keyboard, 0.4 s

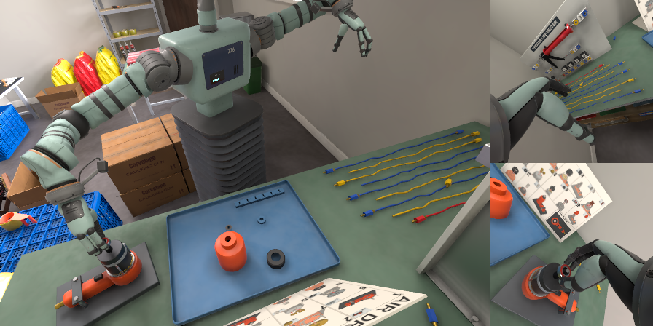R -366 444 297, 0 100 0, 46 0 -89, 21, tips 13 22 104, 21 56 105, 6 55 106. L 309 247 813, 0 100 0, -68 0 74, 81, tips 13 10 103, 18 -89 104, 3 -90 105. Base. Camera 609, -6 64 77, 100 10 0

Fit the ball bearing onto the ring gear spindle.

R> f9 x15
